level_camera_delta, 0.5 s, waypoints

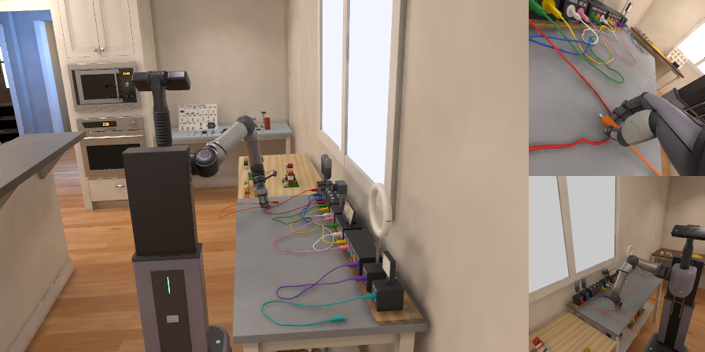R -16 750 1961, 19 98 0, -1 0 -100, 9, tips 13 30 104, 18 51 105, 4 51 105, -11 47 103. Base. Camera 1582, -1 29 96, 100 4 0

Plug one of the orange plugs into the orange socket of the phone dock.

R499483500500500500491t502519493i500488496m500495498r501497498
